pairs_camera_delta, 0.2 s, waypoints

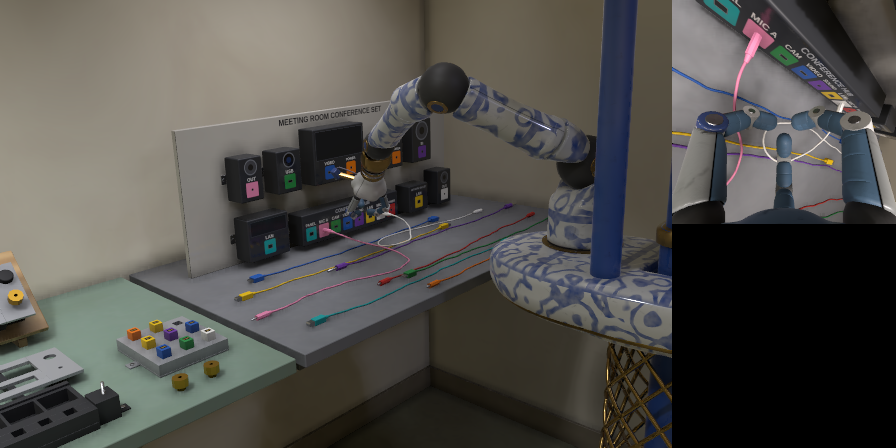R 71 -32 1746, -13 62 77, 71 -49 51, 19, tips 0 -17 132, 15 9 132, -15 9 132. Base. Camera 526, -5 -96 -26

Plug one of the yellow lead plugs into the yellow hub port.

position x=+40 y=-7 z=+17 rotation rx=+0.5 ry=+9.6 rz=+2.6 grip=-1 thumb thumb_x=+0 thumb_y=+0 thumb_z=+0 index index_x=+0 index_y=+0 index_z=+0 middle middle_x=+0 middle_y=+0 middle_z=+0 | base forward=+0 left=+0 turn_left=+0.0
